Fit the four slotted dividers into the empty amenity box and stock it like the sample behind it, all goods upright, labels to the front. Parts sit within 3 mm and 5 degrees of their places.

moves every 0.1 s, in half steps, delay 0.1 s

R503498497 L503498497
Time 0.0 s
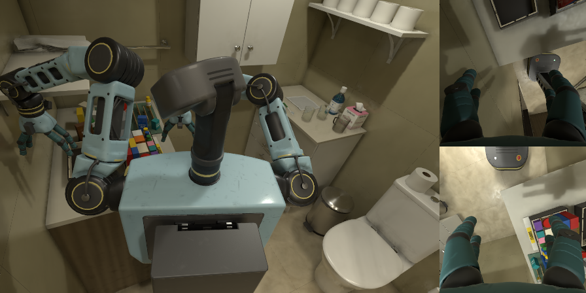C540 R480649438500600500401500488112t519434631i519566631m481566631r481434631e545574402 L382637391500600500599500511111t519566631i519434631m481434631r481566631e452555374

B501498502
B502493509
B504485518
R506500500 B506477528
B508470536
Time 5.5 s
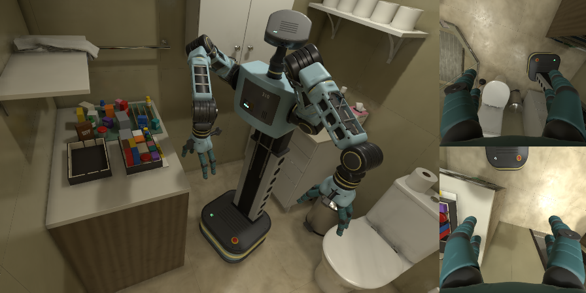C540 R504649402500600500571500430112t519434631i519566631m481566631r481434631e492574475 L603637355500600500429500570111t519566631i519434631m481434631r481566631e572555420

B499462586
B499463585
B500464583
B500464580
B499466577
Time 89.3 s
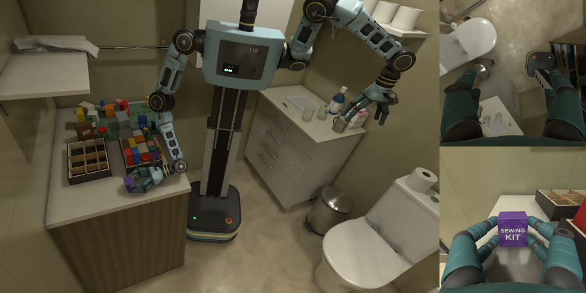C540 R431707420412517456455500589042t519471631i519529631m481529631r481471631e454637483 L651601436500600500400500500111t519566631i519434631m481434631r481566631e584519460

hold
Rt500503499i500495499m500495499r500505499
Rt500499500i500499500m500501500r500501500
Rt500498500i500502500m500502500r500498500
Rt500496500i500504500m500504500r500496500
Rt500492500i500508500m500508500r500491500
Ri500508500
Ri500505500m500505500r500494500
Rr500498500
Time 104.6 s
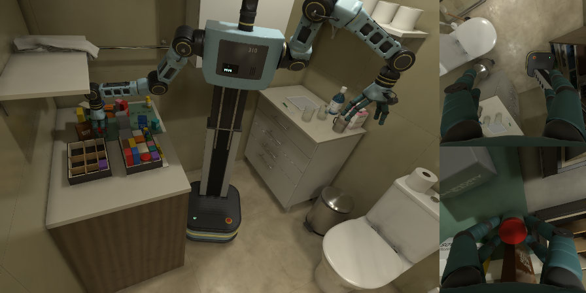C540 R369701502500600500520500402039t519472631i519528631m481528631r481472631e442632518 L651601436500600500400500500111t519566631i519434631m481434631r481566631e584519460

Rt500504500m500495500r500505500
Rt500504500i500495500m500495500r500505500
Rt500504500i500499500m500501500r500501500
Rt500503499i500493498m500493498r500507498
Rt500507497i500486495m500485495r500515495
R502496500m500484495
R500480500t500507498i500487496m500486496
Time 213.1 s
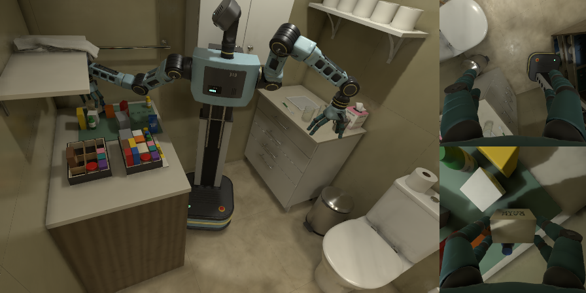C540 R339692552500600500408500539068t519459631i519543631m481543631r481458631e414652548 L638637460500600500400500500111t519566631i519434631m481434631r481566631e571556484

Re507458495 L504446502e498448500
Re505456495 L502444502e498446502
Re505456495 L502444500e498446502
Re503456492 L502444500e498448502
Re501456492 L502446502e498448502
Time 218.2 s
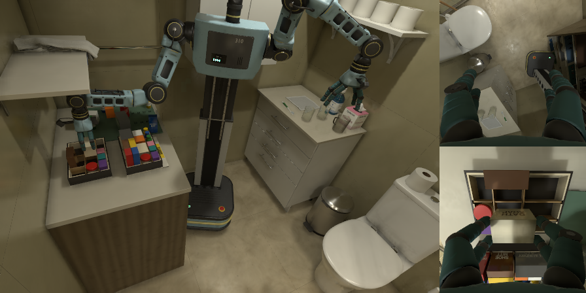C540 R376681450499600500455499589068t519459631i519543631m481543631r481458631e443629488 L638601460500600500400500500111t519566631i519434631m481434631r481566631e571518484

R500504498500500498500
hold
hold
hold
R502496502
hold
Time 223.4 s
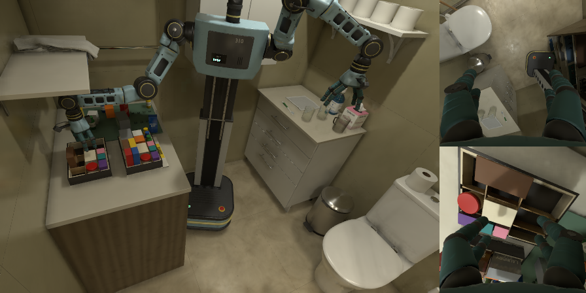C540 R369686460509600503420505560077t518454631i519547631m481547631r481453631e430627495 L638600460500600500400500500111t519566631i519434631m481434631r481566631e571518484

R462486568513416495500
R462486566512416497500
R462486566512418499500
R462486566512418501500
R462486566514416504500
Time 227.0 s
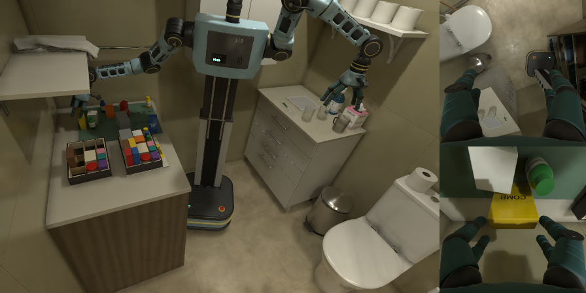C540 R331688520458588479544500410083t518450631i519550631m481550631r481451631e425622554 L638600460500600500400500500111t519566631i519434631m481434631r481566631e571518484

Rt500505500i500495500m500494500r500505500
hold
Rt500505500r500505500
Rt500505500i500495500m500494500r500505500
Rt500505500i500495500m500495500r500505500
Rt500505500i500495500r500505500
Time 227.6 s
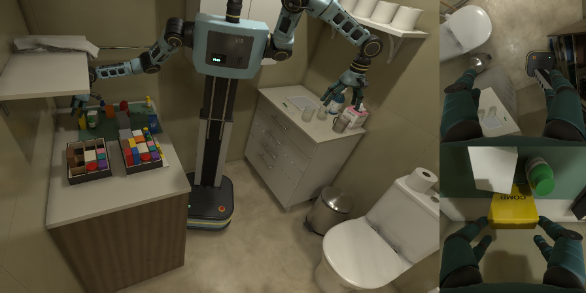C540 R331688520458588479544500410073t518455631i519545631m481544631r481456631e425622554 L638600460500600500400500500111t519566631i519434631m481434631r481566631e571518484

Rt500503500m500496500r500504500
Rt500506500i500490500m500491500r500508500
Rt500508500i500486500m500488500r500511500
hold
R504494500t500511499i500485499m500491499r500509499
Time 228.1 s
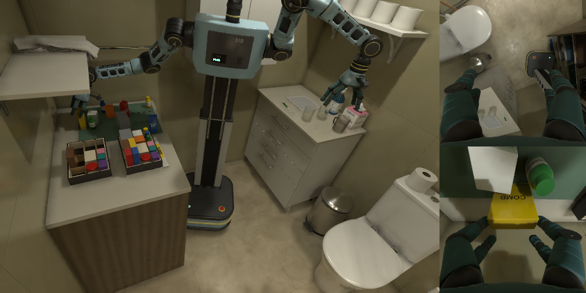C540 R331688520458588479544500410068t518458631i519542631m481533631r481466631e425622554 L638600460500600500400500500111t519566631i519434631m481434631r481566631e571518484

R504480498t500509499i500488499m500498499r500502499
R507464491t500507500i500491500m500502500r500498500
R518452468t500505500i500492499m500505500r500495500
R531450441500500502500t500504501i500493500m500506501r500494501
R545458415498500504500t500504500i500494499r500495500
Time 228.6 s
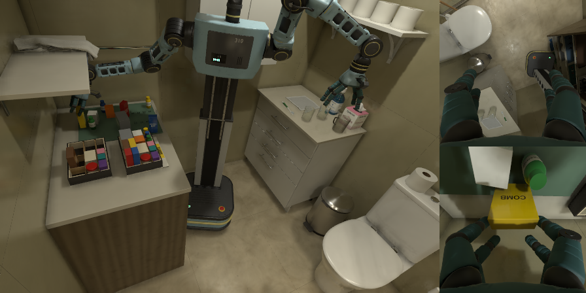C540 R332683518458588479544500410068t518459631i519543631m481530630r481469631e426622555 L638600460500600500400500500111t519566631i519434631m481434631r481566631e571518484

R551468397497500506500t500503500i500495500m500504500r500496500
R554476388497498506500m500503500r500497500
R556480386497498506500m500503500
R556480386i500495500r500498500e507526461
R554480386
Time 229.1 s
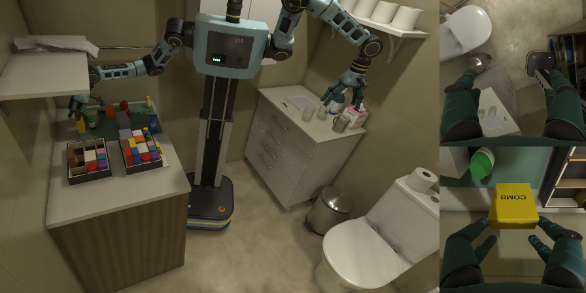C540 R343676494454586478544501410069t518458631i519544631m481536631r481463631e430627551 L638601460500600500400500500111t519566631i519434631m481434631r481566631e571518484

R554478386i500494500m500499500r500501500
R552478385498500498500t500505500i500491500m500497500r500503500
R554478386500498496500t500506500i500490500m500496500r500504500
R552478387501498494500i500491500
R552478389t500505500i500492500m500499500r500501500
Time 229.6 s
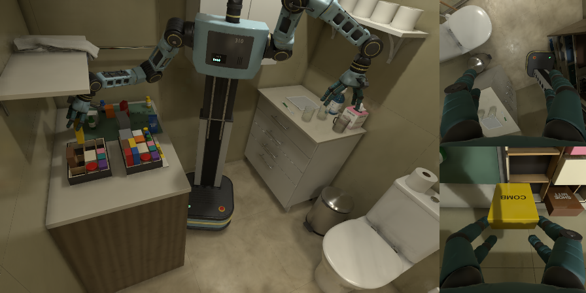C540 R355672469455586478545501411068t518459631i519543631m481534631r481465631e427630539 L638601460500600500400500500111t519566631i519434631m481434631r481566631e571518484

R549480393501500494500t500504500i500493500m500501500r500498500
R544488403i500494500m500502500
R534496418t500503500i500495500m500503500r500497500
R521504440
R513508459498498498500m500502500r500498500
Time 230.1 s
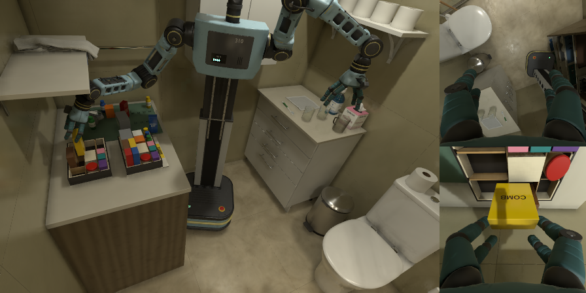C540 R364669447457588479544501410069t518459631i519543631m481535631r481464631e424630524 L638601460500600500400500500111t519566631i519434631m481434631r481566631e571518484

R506506481i500495500
hold
Rt500504500i500493500m500499500r500501500
Rt500505500i500491500m500497500r500503500
hold
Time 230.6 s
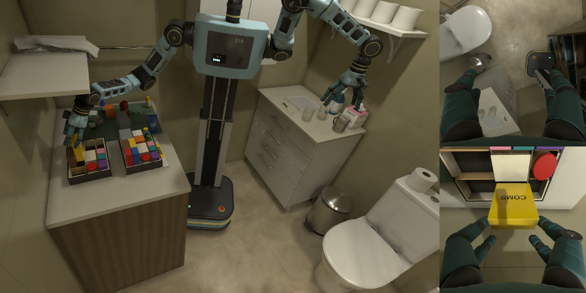C540 R365670443458588478545500411069t518459631i519544631m481536631r481463631e424630522 L638600460500600500400500500111t519566631i519434631m481434631r481566631e571518484

Ri500492500m500498500
Rt500504500i500493500m500501500r500499500
Ri500494500
Rt500503500m500502500r500498500
Ri500495500m500502500r500498500
hold
Rm500502500
Rt500504500i500494500m500499500r500501500
Rt500505500i500492500m500498500r500502500
R496500500t500506500i500490500m500496500r500503500
R490504499500498500500i500491500m500497500
R490514499t500505500i500492500m500499500r500501500
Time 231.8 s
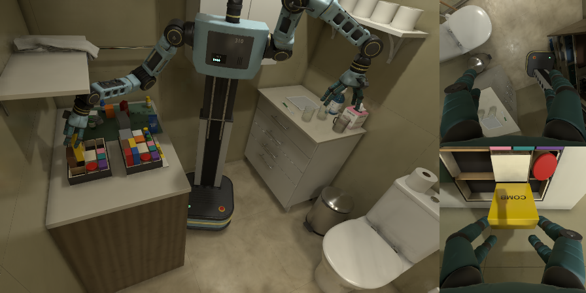C540 R365671443458588478545500411068t518459631i519543631m481535631r481464631e424630522 L638601460500600500400500500111t519566631i519434631m481434631r481566631e571518484

R494526501t500504500i500494500m500501500r500499500
R498530502m500502500r500498500
R500528502t500503500i500495500m500503500
R502522502r500498500
R502520502r500498500
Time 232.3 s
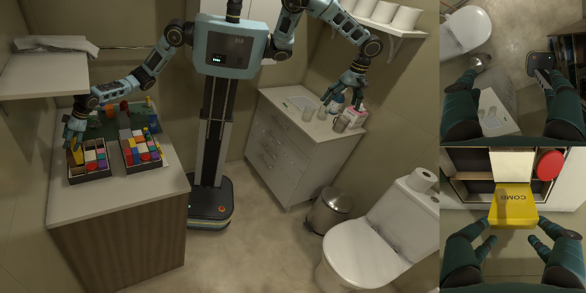C540 R363676443458588478546500411069t518459631i519543631m481535631r481464631e424630521 L638601460500600500400500500111t519566631i519434631m481434631r481566631e571518484

R502522502i500495500
R502526502i500494500e511506491
R504532502t500505500i500492500m500498500r500502500
R506536503i500490500m500497500r500504500
R504536502t500506500
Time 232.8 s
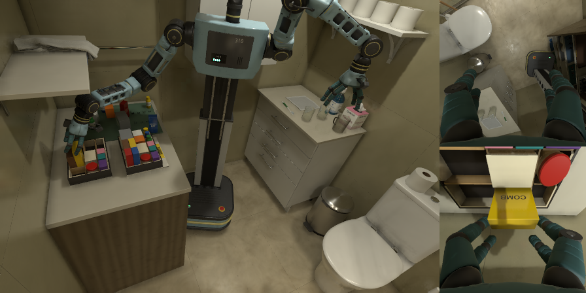C540 R363682443458588478546500411069t518459631i519543631m481536631r481463631e426631520 L638600460500600500400500500111t519566631i519434631m481434631r481566631e571518484

R504530502t500505500i500492500r500502500
R502518502t500504500i500493500m500501500r500499500
Ri500494500r500498500
Rm500502500r500497500
Rt500503500i500495500m500502500
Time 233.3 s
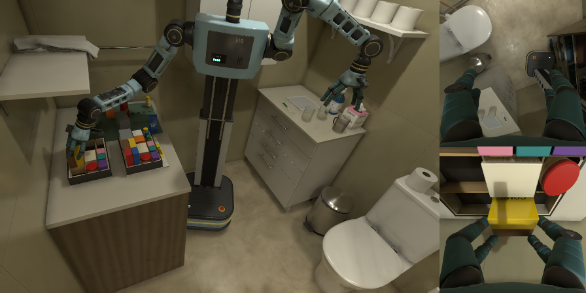C540 R363687443458588478546500411068t518459631i519543631m481535631r481464631e427632520 L638601460500600500400500500111t519566631i519434631m481434631r481566631e571518484

Rm500502500r500498500
Rt500502500i500496500
R502500502t500501500i500499500m500499500r500501500
Rt500499500i500501500m500501500r500499500
Rt500497500i500503500m500502500r500497500
R502496502t500495500i500505500m500505500r500495500
R502490502t500492500i500508500m500512500r500489500
R502482502t500496500i500504500r500491500
R502470502i500500501
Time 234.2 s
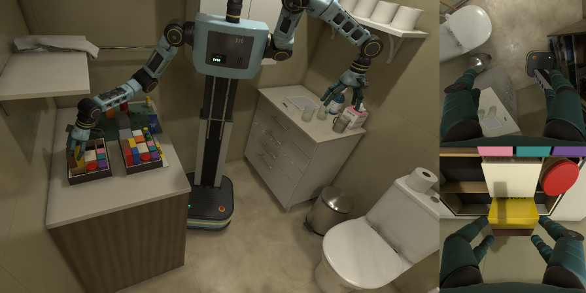C540 R363687443458588478546500411083t518451631i519551631m481545631r481455631e427632520 L638601460500600500400500500111t519566631i519434631m481434631r481566631e571518484

R499458506500502500500i500498500
R497452524502512498500
R490454547503526494500
R484470581505546489500
R479488606506562483500
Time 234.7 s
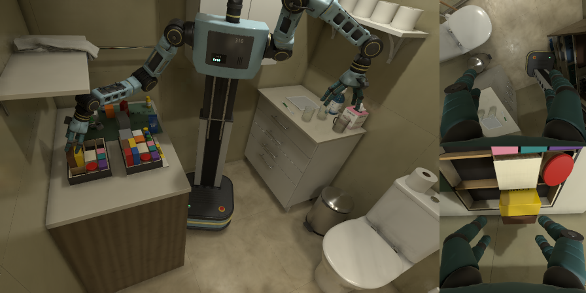C540 R362678450459590484534499406081t518451631i519548631m481548631r481452631e426631523 L638601460500600500400500500111t519566631i519434631m481434631r481566631e571518484

R475504624504572480500
R474510630502576480500
R474514632500578480500
R472514634498578480500
R472514634496578479500
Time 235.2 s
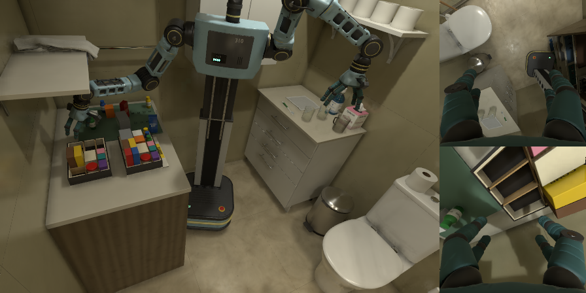C540 R356680477470595505480499402081t518451631i519548631m481548631r481452631e428632527 L638601460500600500400500500111t519566631i519434631m481434631r481566631e572518484

R474512632494576479500
R474512632492576481500
R474512630490574483500
R474512628490574485500
R477512626488572486500
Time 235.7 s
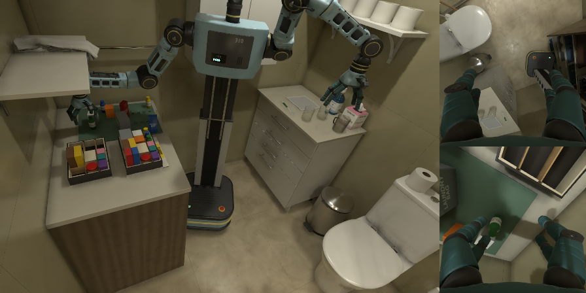C540 R350683505489599510431500427081t518451631i519548631m481548631r481452631e426631530 L638600460500600500400500500111t519566631i519434631m481434631r481566631e572518484

R477512622487570488500
R478512616487566492500
R482514603489558495500
R486518585490548497500
R491520561492534497500
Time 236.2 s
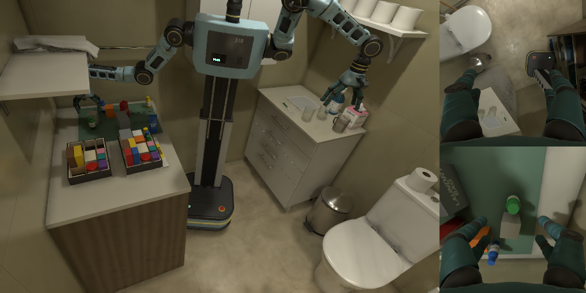C540 R346685526499600503407500463081t518451631i519548631m481548631r481452631e423628533 L638600460500600500400500500111t519566631i519434631m481434631r481566631e572518484

R495520538496522498500
R500514520498510500500
hold
hold
hold
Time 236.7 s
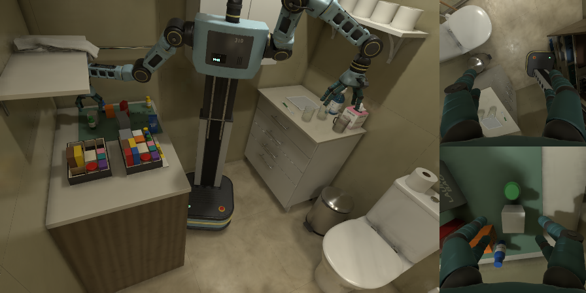C540 R344689533500600500403500475081t518451631i519548631m481548631r481452631e420626535 L638600460500600500400500500111t519566631i519434631m481434631r481566631e572518484

R502508504t500506500i500494500m500494500r500506500
R499518506t500501500i500498500m500498500r500502500
R499536506t500505500i500492500m500492500r500508500
R500548504t500505500i500495500m500495500r500505500
R502548502t500505500i500495500m500495500r500505500
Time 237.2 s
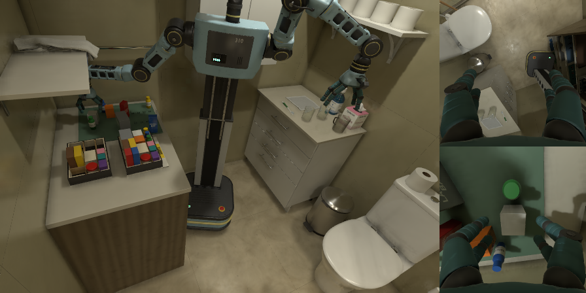C540 R344693533500600500403500475072t518455631i519544631m481544631r481457631e420625534 L638600460500600500400500500111t519566631i519434631m481434631r481566631e572518484

R502540502t500505500i500495500m500495500r500505500
R502522502t500501500i500499500m500499500r500501500
Rt500504500i500494500m500494500r500506500
Ri500497500m500498500r500502500
Rt500504500i500495500m500494500r500505500
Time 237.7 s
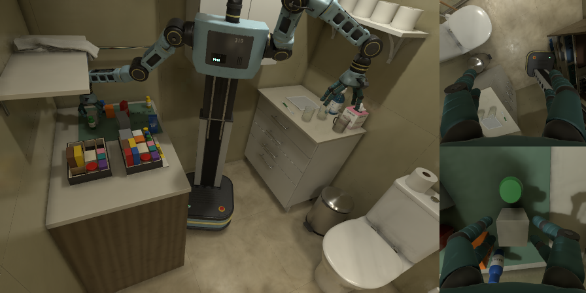C540 R344700533500600500403500475059t518462631i519537631m481537631r481463631e418624533 L638600460500600500400500500111t519566631i519434631m481434631r481566631e572518484

Rt500501500i500499500m500499500r500501500
Rt500505500i500495500m500495500r500505500
Rt500505500i500495500m500495500r500505500
Rt500505500i500495500r500505500
Rt500505500i500495500m500495500r500505500
Rt500505500i500495500m500495500r500505500
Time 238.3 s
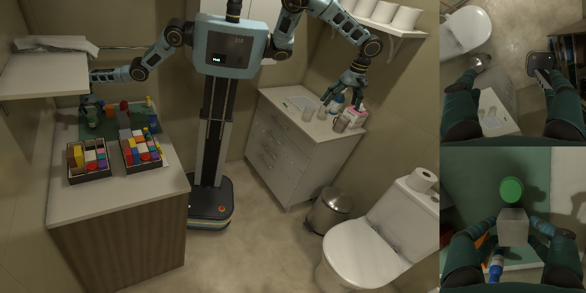C540 R344699533500600500403500475046t518469631i519531631m481531631r481469631e418624533 L638600460500600500400500500111t519566631i519434631m481434631r481566631e571518484

Rt500505500i500495500m500495500r500505500
Rt500502499i500496499m500496499r500504499
Rt500505499i500490498m500490498r500509498
R502496500r500510498
R504482500500500502500t500506499
R508464501501500506500r500509498
R520444502502500514500
R536432500501500524500e589558515
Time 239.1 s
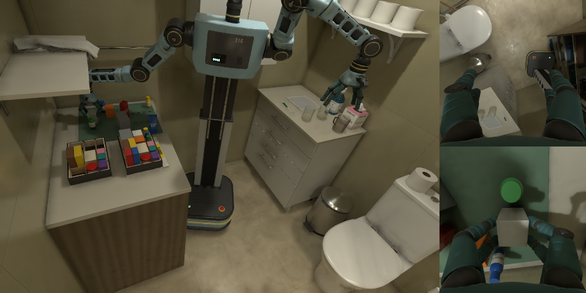C540 R344697533499600500403499475042t518471631i519529631m481529631r481471631e420626534 L638600460500600500400500500111t519566631i519434631m481434631r481566631e572518484

R551424498502500531500e609562513
R561424491502498534500
R574438473500494530500
R581458449499490522500
R582486425499486512500
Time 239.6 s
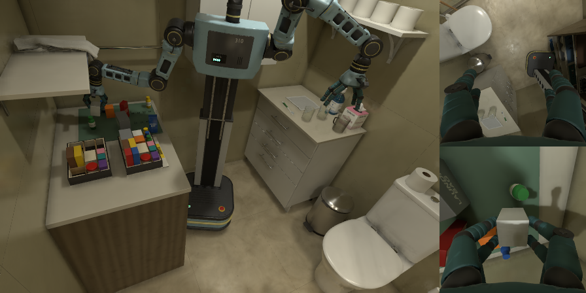C540 R356681530476597501407477473042t518471631i519529631m481529631r481471631e447639537 L639601460500600500400500500111t519566631i519434631m481434631r481566631e571518484

R570508406498482504500
R543518392496478498500
R514520385497476496500
R494516386499480492500
R485514391499486488500
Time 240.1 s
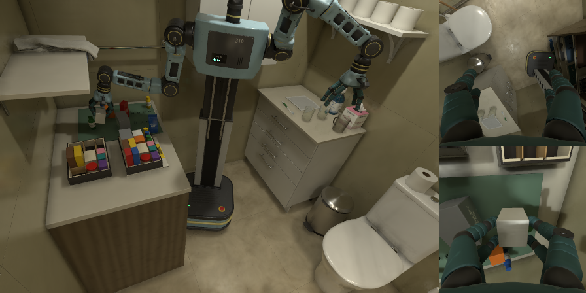C540 R366683509474596497412475460042t518471631i519529631m481529631r481471631e452641530 L639601460500600500400500500111t519566631i519434631m481434631r481566631e571518484

R486512402502492482500
R489510412502496480500
R494508421503498478500
R495508423502500480500
R497508427502500480500
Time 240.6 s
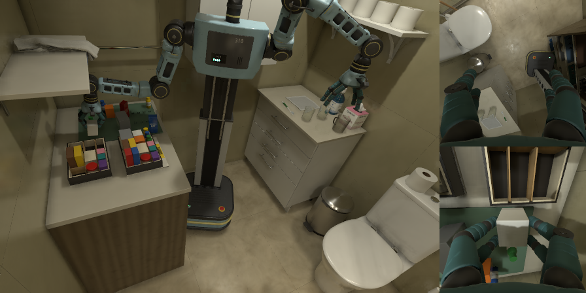C540 R364686488487599498411488455042t518471631i519529631m481529631r481471631e440638518 L638601460500600500400500500111t519566631i519434631m481434631r481566631e572518484

R496508431502500482500
R497506445502500484500
R499504462501500488500
R500500480
hold
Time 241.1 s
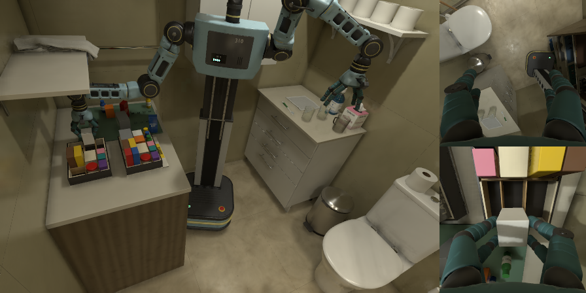C540 R363688475500600500410500455042t518471631i519529631m481529631r481471631e432633509 L638601460500600500400500500111t519566631i519434631m481434631r481566631e571518484

hold
hold
hold
hold
hold
hold
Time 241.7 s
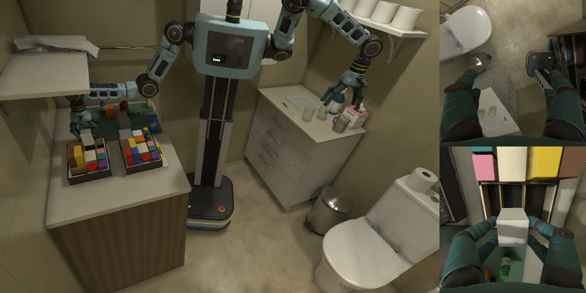C540 R363688475500600500410500455042t518471631i519529631m481529631r481471631e432633509 L638601460500600500400500500111t519566631i519434631m481434631r481566631e571518484

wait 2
R502500502
R502504504
R502508504500500502500
R502512504
R502518502
R502524502
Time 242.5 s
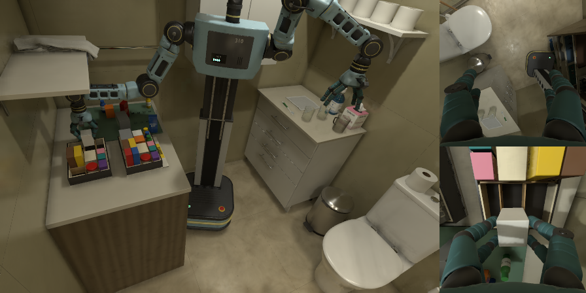C540 R363689475499600500410499455042t518471631i519529631m481529631r481471631e432633509 L638601460500600500400500500111t519566631i519434631m481434631r481566631e571518484

R502532504
R502540504
R500540504
R500534504
R500520504
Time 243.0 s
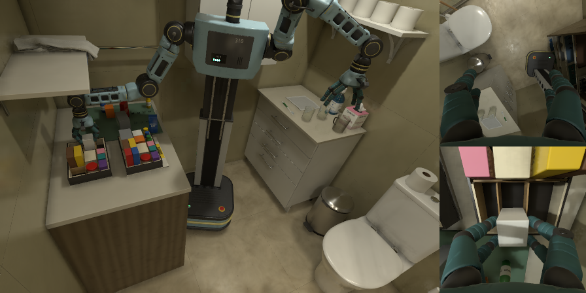C540 R363697475499600500410500455042t518471631i519529631m481529631r481471631e431632509 L638601460500600500400500500111t519566631i519434631m481434631r481566631e571518484

hold
hold
hold
R502500502t500504500i500493499m500493499r500507499
R502502502t500501500i500498500m500498500r500502500
Rt500499500i500501500m500501500r500499500
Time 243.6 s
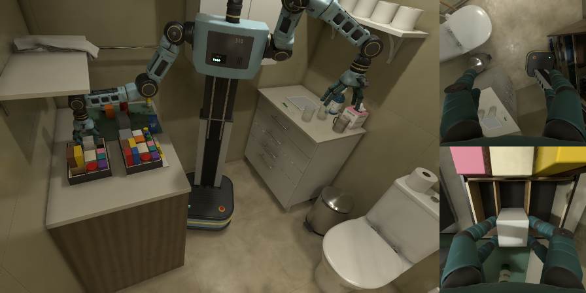C540 R363699475499600500410499455042t518471631i519529631m481529631r481471631e431632509 L638601460500600500400500500111t519566631i519434631m481434631r481566631e571518484

R502498502t500497500i500503500m500503500r500497500
R502490502t500495500i500505500m500505500r500495500
R502482502t500493500i500507500m500507500r500492500
R502468502t500495500i500505500m500505500r500494500
R502458504r500497500
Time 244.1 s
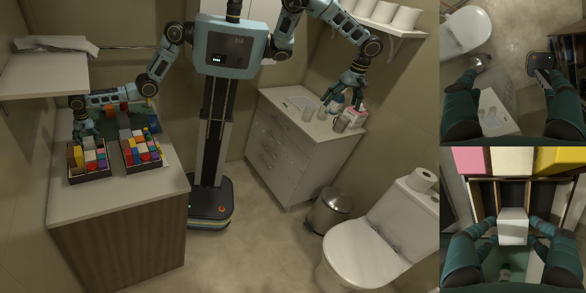C540 R363698476499600500411499455054t518465631i519535631m481535631r481465631e431633509 L638600460500600500400500500111t519566631i519434631m481434631r481566631e571518484

R502450520
R501450542
R499460576
R500476603
R497488621
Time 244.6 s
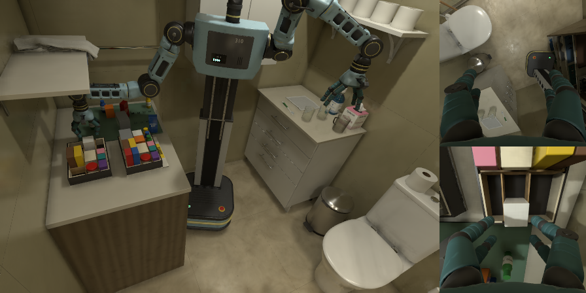C540 R362689481499600500411499455057t518463631i519537631m481537631r481463631e433634513 L638601460500600500400500500111t519566631i519434631m481434631r481566631e571518484

R497492627500502498500e515510556
R499494627
R497494627
R499496627
R496496629
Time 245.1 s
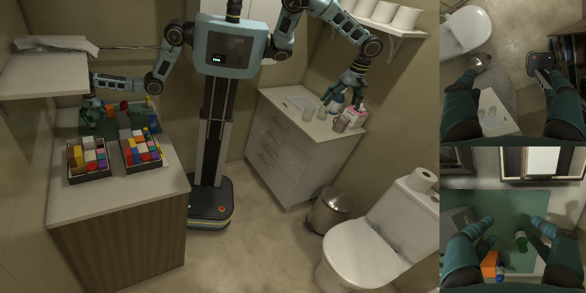C540 R361687510500600499410499456057t518463631i519537631m481537631r481463631e436637529 L638600460500600500400500500111t519566631i519434631m481434631r481566631e571518484

R496496629
R497494627
R499496625
R498496619
R499500607
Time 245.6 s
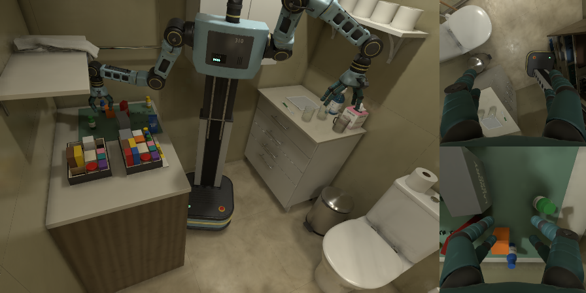C540 R360687538500600499410500456057t518463631i519537631m481537631r481463631e437635541 L638600460500600500400500500111t519566631i519434631m481434631r481566631e572518484

R497504588
R500510563502502500500
R500514536
R502512518
hold
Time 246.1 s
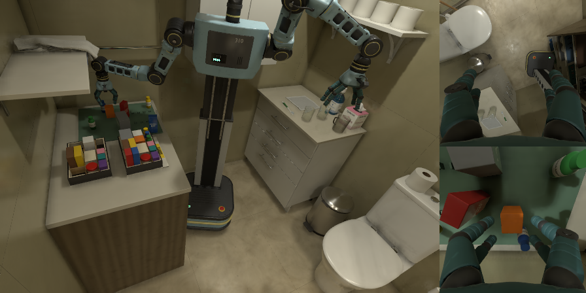C540 R360688553500600500410500457057t518463631i519537631m481537631r481463631e436633546 L638600460500600500400500500111t519566631i519434631m481434631r481566631e572518484

hold
hold
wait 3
R500500500
hold
hold
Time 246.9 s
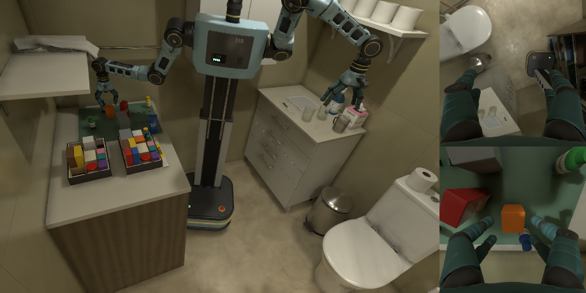C540 R360689553500600500410500457057t518463631i519537631m481537631r481463631e436632546 L638600460500600500400500500111t519566631i519434631m481434631r481566631e571518484

R500498500
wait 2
R502510500
R502524502
R502536502
R502540502
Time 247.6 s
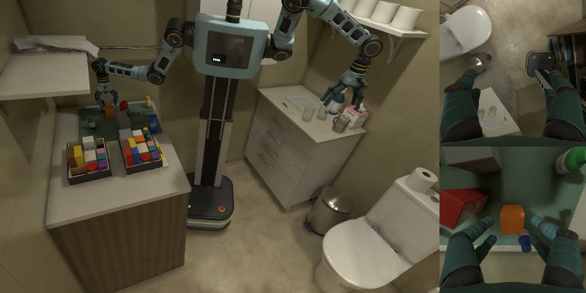C540 R360691553500600500410500457057t518463631i519537631m481537631r481463631e436632546 L638600460500600500400500500111t519566631i519434631m481434631r481566631e571518484

R502536500
R502528500
R502516500
R502506502
hold
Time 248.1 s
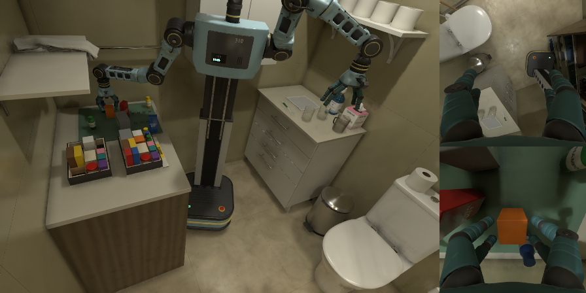C540 R360698553500600500410500457057t518463631i519537631m481537631r481463631e435632545 L638600460500600500400500500111t519566631i519434631m481434631r481566631e571518484

hold
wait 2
Rt500505500i500495500m500495500r500505500
hold
Rt500505500r500505500
Rt500505500i500495500m500495500r500505500
